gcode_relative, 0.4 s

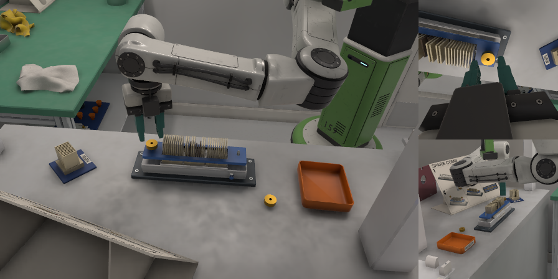R 823 81 113, 0 0 -100, 98 -21 0, 32. Base. Camera 1036 653 608, -42 -64 -65, -85 52 4

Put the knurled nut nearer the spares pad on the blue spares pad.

G91 G1 X-0.4 Y-0.1 Z0.3 A0.0 B0.0 C-50.0 S32.0
